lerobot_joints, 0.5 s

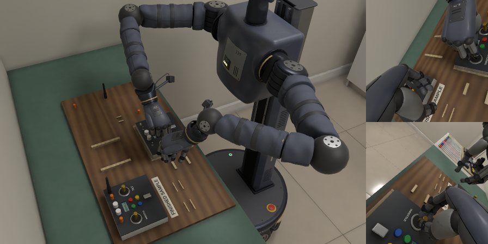R joints 93 25 -105 105 106 -38 -24, 424 55 75, -2 4 -100, -8 100 5, 2, tips 15 37 124, 24 53 125, 6 55 125, -10 43 56, -22 42 51. L joints 103 72 -104 128 77 -52 25, 455 214 138, 0 0 -100, -81 59 0, 23, tips 15 -28 125, 23 -66 126, 7 -66 125, -10 -40 66, -22 -39 60. Torso joints 630. Base. Camera 765 894 1018, -32 -64 -69, -90 44 1
{"right_j1.pos": 93.1, "right_j2.pos": 25.0, "right_j3.pos": -105.4, "right_j4.pos": 104.8, "right_j5.pos": 105.8, "right_j6.pos": -38.4, "right_j7.pos": -24.4, "right_grip.pos": 2, "right_thumb_x.pos": 14.7, "right_thumb_y.pos": 37.1, "right_thumb_z.pos": 123.9, "right_index_x.pos": 24.4, "right_index_y.pos": 52.8, "right_index_z.pos": 124.8, "right_middle_x.pos": 5.9, "right_middle_y.pos": 55.0, "right_middle_z.pos": 124.8, "right_ring_x.pos": -10.0, "right_ring_y.pos": 42.8, "right_ring_z.pos": 55.6, "right_little_x.pos": -21.9, "right_little_y.pos": 42.0, "right_little_z.pos": 50.9, "left_j1.pos": 103.0, "left_j2.pos": 71.8, "left_j3.pos": -104.1, "left_j4.pos": 128.2, "left_j5.pos": 77.0, "left_j6.pos": -51.7, "left_j7.pos": 25.1, "left_grip.pos": 24, "left_thumb_x.pos": 14.5, "left_thumb_y.pos": -28.2, "left_thumb_z.pos": 124.7, "left_index_x.pos": 23.3, "left_index_y.pos": -65.7, "left_index_z.pos": 126.0, "left_middle_x.pos": 6.7, "left_middle_y.pos": -65.9, "left_middle_z.pos": 125.5, "left_ring_x.pos": -9.7, "left_ring_y.pos": -40.2, "left_ring_z.pos": 66.2, "left_little_x.pos": -21.5, "left_little_y.pos": -39.4, "left_little_z.pos": 59.8, "t1.pos": 630.0, "forward.pos": 0.0, "left.pos": 0.0, "turn_left.pos": 0.0}

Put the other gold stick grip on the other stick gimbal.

{"right_j1.pos": 88.1, "right_j2.pos": 26.8, "right_j3.pos": -101.4, "right_j4.pos": 118.0, "right_j5.pos": 56.4, "right_j6.pos": -47.6, "right_j7.pos": 44.6, "right_grip.pos": 0, "right_thumb_x.pos": 14.8, "right_thumb_y.pos": 47.9, "right_thumb_z.pos": 120.2, "right_index_x.pos": 23.0, "right_index_y.pos": 48.6, "right_index_z.pos": 123.1, "right_middle_x.pos": 5.6, "right_middle_y.pos": 49.7, "right_middle_z.pos": 123.0, "right_ring_x.pos": -10.2, "right_ring_y.pos": 42.3, "right_ring_z.pos": 56.0, "right_little_x.pos": -21.5, "right_little_y.pos": 41.8, "right_little_z.pos": 51.6, "left_j1.pos": 102.1, "left_j2.pos": 71.9, "left_j3.pos": -103.6, "left_j4.pos": 128.2, "left_j5.pos": 76.6, "left_j6.pos": -51.6, "left_j7.pos": 25.1, "left_grip.pos": 23, "left_thumb_x.pos": 14.5, "left_thumb_y.pos": -28.3, "left_thumb_z.pos": 124.7, "left_index_x.pos": 23.3, "left_index_y.pos": -66.4, "left_index_z.pos": 126.1, "left_middle_x.pos": 6.6, "left_middle_y.pos": -66.8, "left_middle_z.pos": 125.5, "left_ring_x.pos": -9.8, "left_ring_y.pos": -40.2, "left_ring_z.pos": 65.6, "left_little_x.pos": -21.3, "left_little_y.pos": -39.5, "left_little_z.pos": 59.8, "t1.pos": 632.4, "forward.pos": 0.0, "left.pos": 0.0, "turn_left.pos": 0.0}
